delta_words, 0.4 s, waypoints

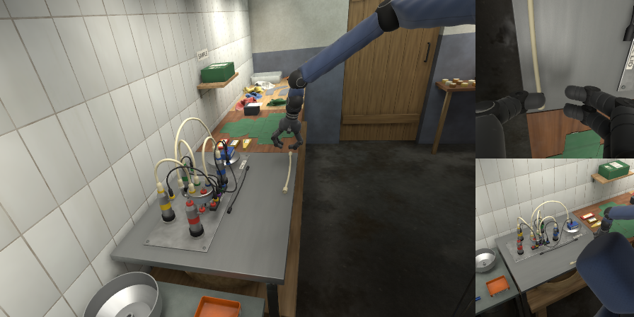R 180 622 1244, -18 97 15, -93 -21 29, 27, tips 0 -25 158, 15 24 160, -15 24 160. Base. Camera 701, -5 47 88, 99 12 0

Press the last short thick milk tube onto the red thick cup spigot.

R right 24 down 33 away 30 tipnear 1 ccw 5 tipright 10 close 1t500500500i500500500m500499500 B500500500
